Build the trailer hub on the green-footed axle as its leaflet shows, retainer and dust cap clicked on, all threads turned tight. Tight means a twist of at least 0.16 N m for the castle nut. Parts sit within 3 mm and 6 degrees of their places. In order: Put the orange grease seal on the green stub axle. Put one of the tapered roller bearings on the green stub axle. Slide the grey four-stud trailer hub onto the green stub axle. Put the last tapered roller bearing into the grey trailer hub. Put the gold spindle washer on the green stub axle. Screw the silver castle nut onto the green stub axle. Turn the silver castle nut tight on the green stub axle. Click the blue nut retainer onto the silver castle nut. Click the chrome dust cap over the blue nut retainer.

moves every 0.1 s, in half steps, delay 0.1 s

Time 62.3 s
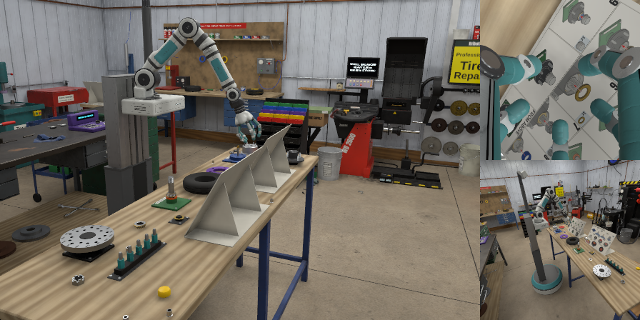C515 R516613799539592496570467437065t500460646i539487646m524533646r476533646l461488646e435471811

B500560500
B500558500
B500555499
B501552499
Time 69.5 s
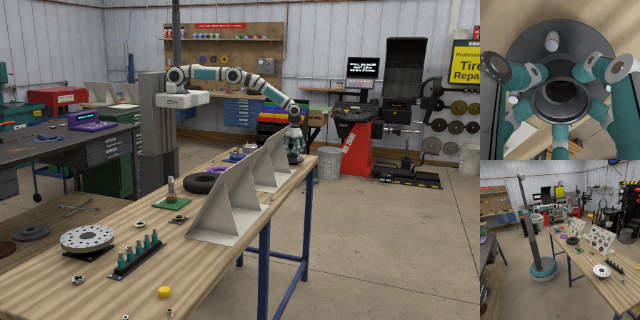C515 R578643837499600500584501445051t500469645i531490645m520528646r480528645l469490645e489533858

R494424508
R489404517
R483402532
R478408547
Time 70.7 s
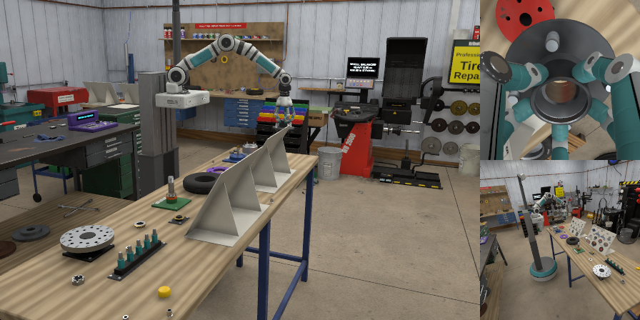C515 R564599872500600500581500441051t500469645i531490645m520528646r480528645l469490645e474485875

R475448544
R480452537500502500500
R482460529
R486466523
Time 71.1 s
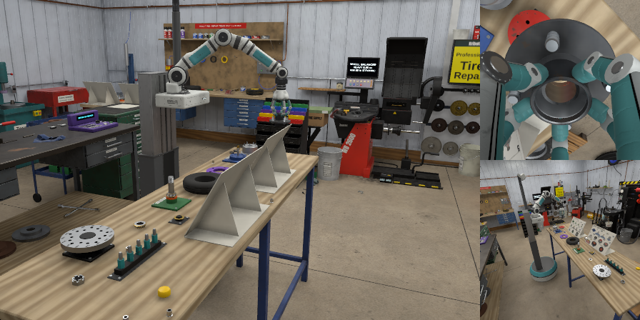C515 R560592881500600500580500440051t500469645i531490645m520528646r480528645l469490645e470479879

R488474514
R492478508
hold
hold
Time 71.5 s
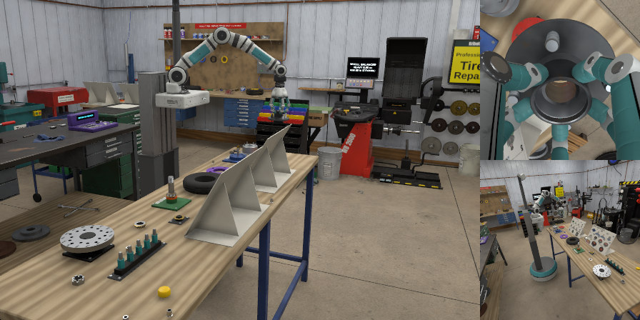C515 R559590883500600500580500440051t500469645i531490645m520528646r480528645l469490645e468478880

R496486498
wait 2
B500497500
B500492500
B500486500
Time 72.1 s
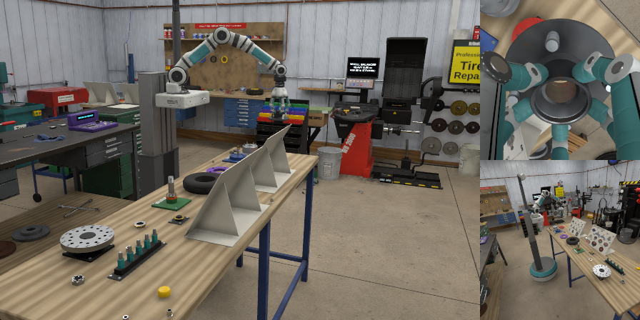C515 R558590883500600500580500440051t500469645i531490645m520528646r480528645l469490645e468478878

B500480500
B500475500
B500469500
B500464500
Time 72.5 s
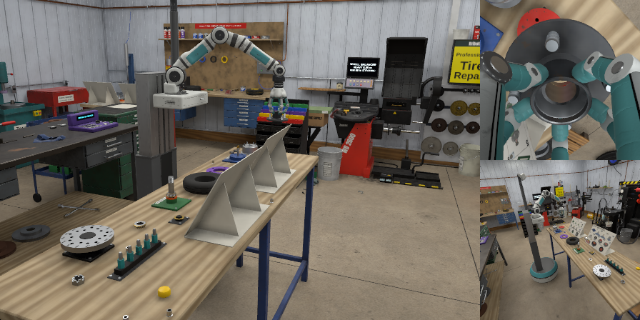C515 R555590874500600500580500440051t500469645i531490645m520528646r480528645l469490645e464477869

B500459500
B500455500
B500451500
B499447499
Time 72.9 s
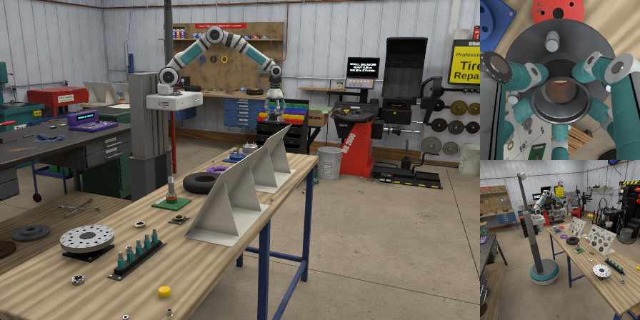C515 R546590854500600500580500440051t500469645i531490645m520528646r480528645l469490645e456477851

B499443499
B500439500
B500435500
B500433500
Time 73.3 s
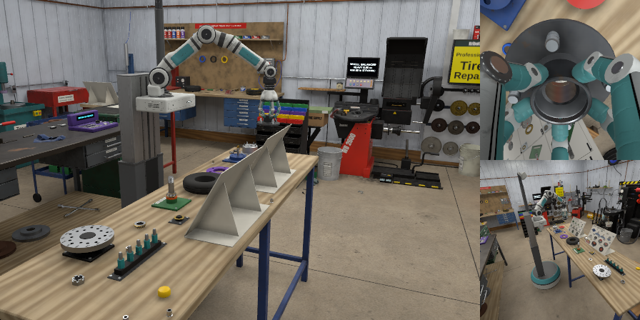C515 R537590834500600500580500440051t500469645i531490645m520528646r480528645l469490645e445478827

B500431500
B500429500
B500428500
B500427500
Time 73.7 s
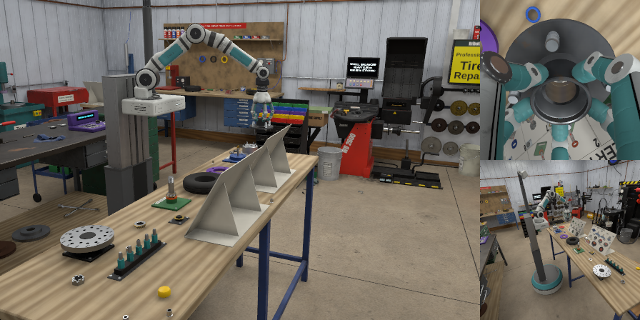C515 R525590805500600500580500440051t500469645i531490645m520528646r480528645l469490645e433478799

B499426500
B499426500
B500426500
B500427499
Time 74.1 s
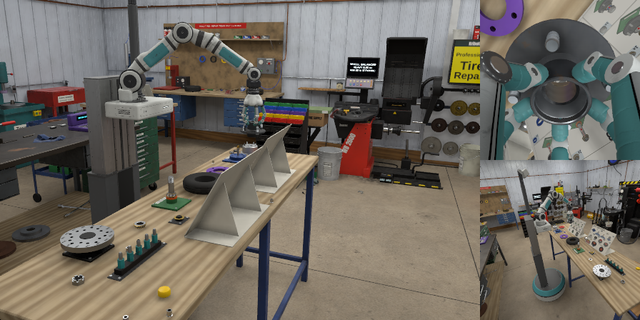C515 R510590772500600500580500440051t500469645i531490645m520528646r480528645l469490645e420478769

B500428499
B500430500
B500432500
B499435500
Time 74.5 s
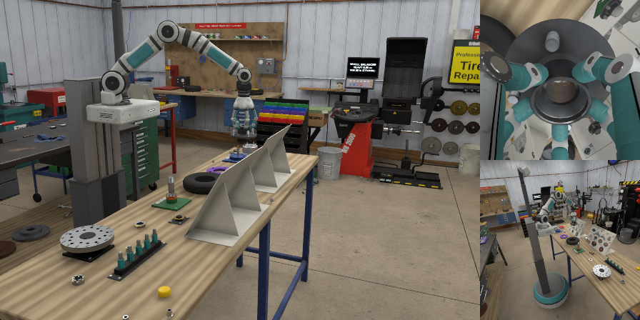C515 R500590747500600500580500440051t500469645i531490645m520528646r480528645l469490645e408478741

B499438500
B500441500
B500444500
B500448500
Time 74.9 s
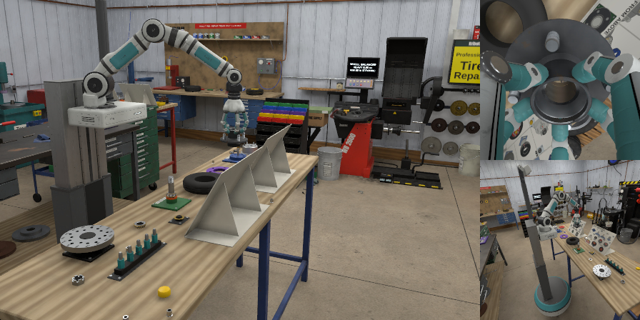C515 R489590723500600500580500440051t500469645i531490645m520528646r480528645l469490645e398478717

B500453500
R496486500 B500457500
B500462500
B500467500
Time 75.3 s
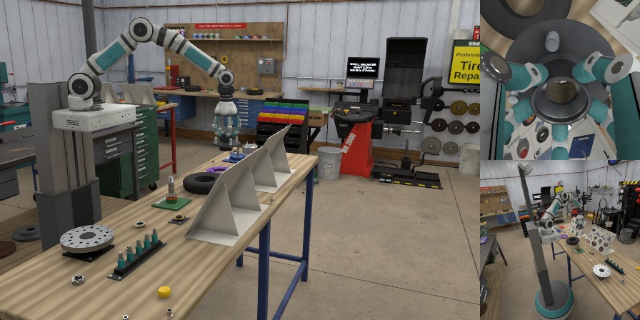C515 R481590704500600500580500440051t500469645i531490645m520528646r480528645l469490645e390478699

B500473500
B500478500
B500483500
B499489500
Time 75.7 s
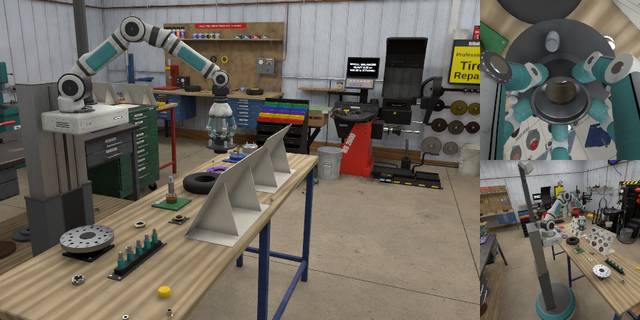C515 R476590694500600500580500440051t500469645i531490645m520528646r480528645l469490645e386478690

B499495500
hold
hold
hold
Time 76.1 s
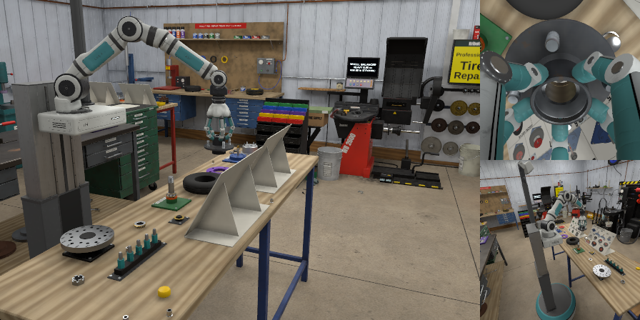C515 R475590692500600500580500440051t500469645i531490645m520528646r480528645l469490645e385478689

hold
hold
hold
hold
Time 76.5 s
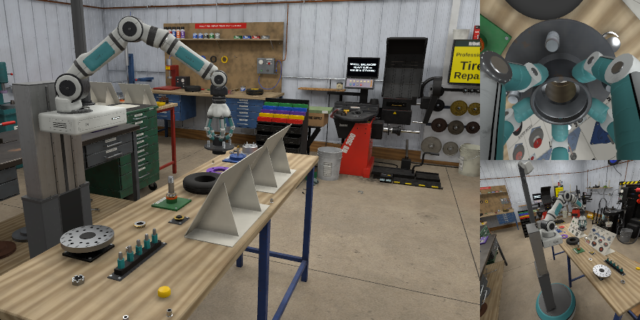C515 R475590692500600500580500440051t500469645i531490645m520528646r480528645l469490645e385478689

hold
R491488496
R483488493
R474490489
R465492486
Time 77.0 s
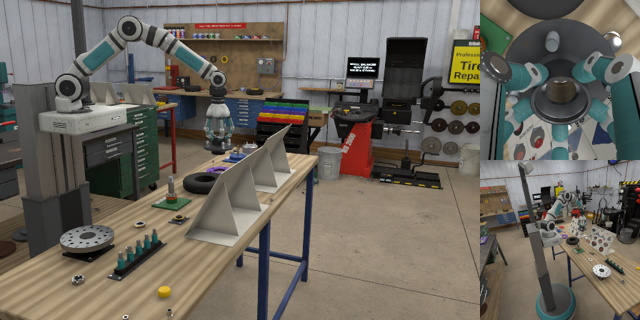C515 R474590691500600500580500440051t500469645i531490645m520528646r480528645l469490645e384476688

R452496480
R441498476
R430500471500502500500
R420504467
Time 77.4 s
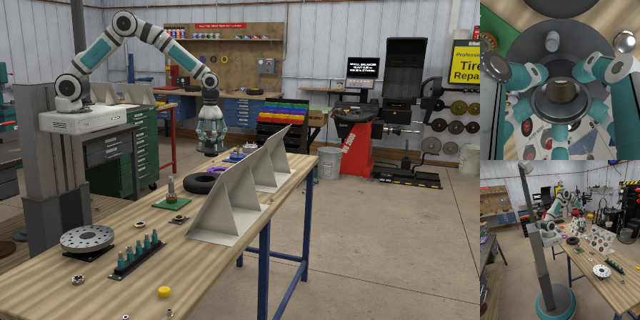C515 R463592687500600500580500440051t500469645i531490645m520528646r480528645l469490645e378470686

R413506464500502500500
R410508461
R412508462500502500500
R419508465
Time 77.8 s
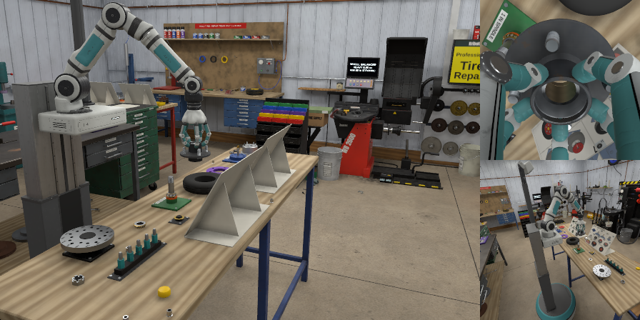C515 R445597679500600500579500439051t500469645i531490645m520528646r480528645l469490645e369463683

R430506469500504500500
R438506472
R446506478499502502500
R456508482499502502500
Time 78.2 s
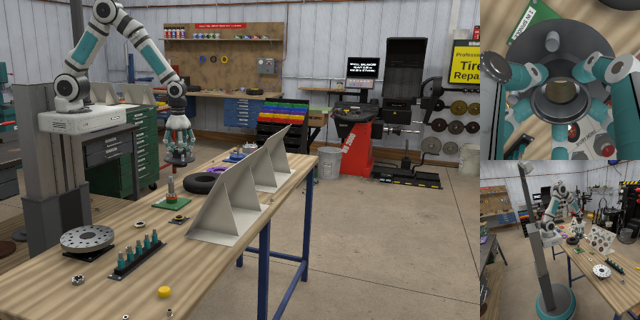C515 R431601673500600500578500437051t500469645i531490645m520528646r480528645l469490645e364460681

R467508486500502500500
R476508490500502500500
R485502494500502500500
R490496498
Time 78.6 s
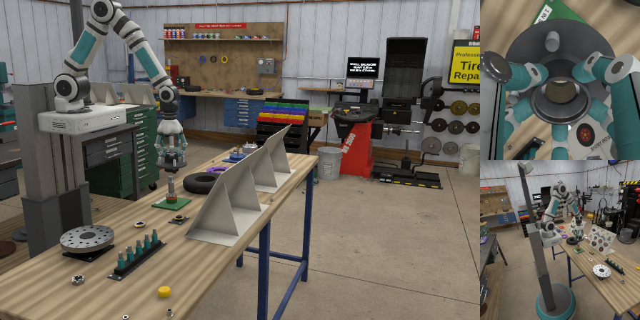C515 R425605671500600500577500436051t500469645i531490645m520528646r480528645l469490645e364461680

hold
R494488500
hold
hold
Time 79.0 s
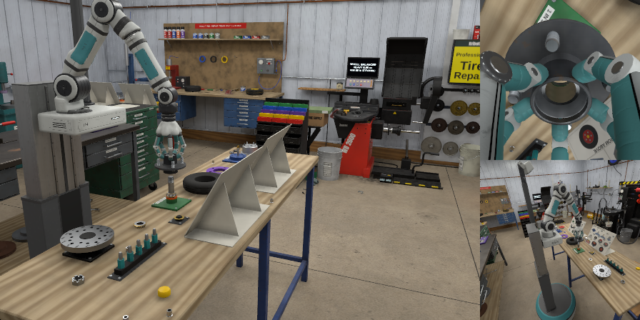C515 R424606671500600500577500436051t500469645i531490645m520528646r480528645l469490645e364461680

R496494498
R496502498
R496512500
R498518499
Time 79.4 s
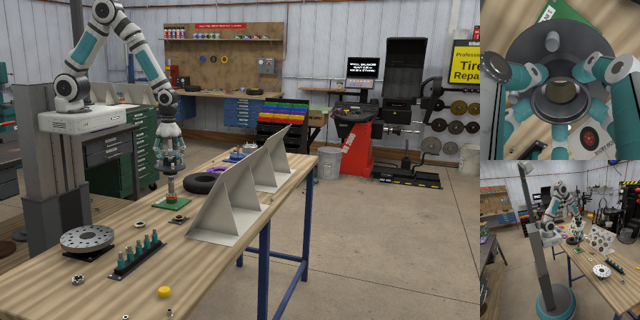C515 R424610671500600500577500436051t500469645i531490645m520528646r480528645l469490645e366462679

R496522498
R496522498
R496522500
R496520500
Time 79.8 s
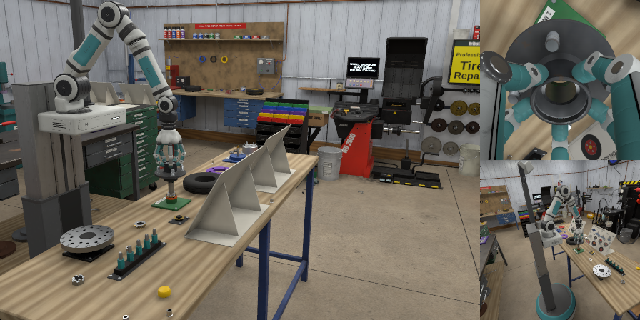C515 R424617671500600500577501436051t500469645i531490645m520528646r480528645l469490645e372466678

R496520498
R496520498
R498520499
R498518499
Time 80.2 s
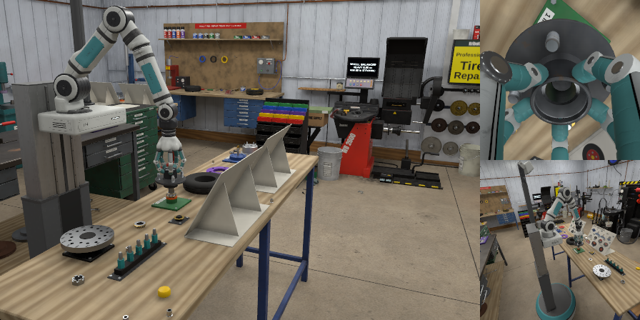C515 R424624671500600500577500436051t500469645i531490645m520528646r480528645l469490645e377470678

R496510498
R496500498
R496494498
hold
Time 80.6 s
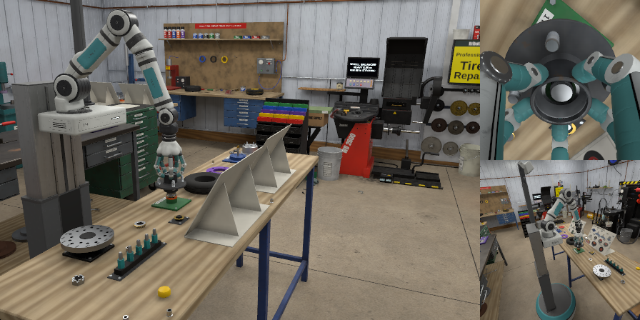C515 R424628671500600500577500436051t500469645i531490645m520528646r480528645l469490645e380473677

hold
hold
R498492499499498497500
R497498501
R497502501
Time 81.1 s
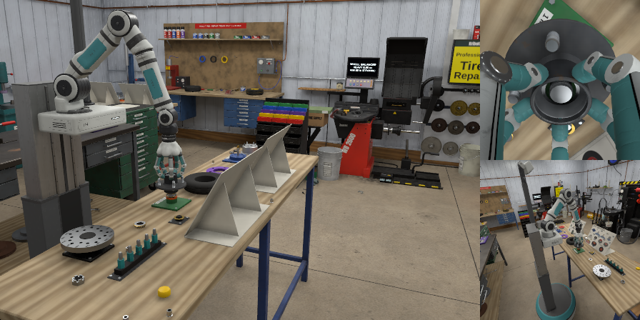C515 R424629671501600500577499436051t500469645i531490645m520528646r480528645l469490645e380473677

R498504499
R498506499
R496506498
R498506499
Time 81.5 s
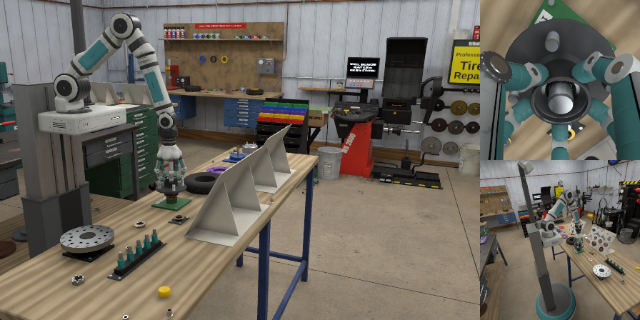C515 R424633671501600500577499436051t500469645i531490645m520528646r480528645l469490645e383476677

R496506498
R496502498
R496498498
R496494498
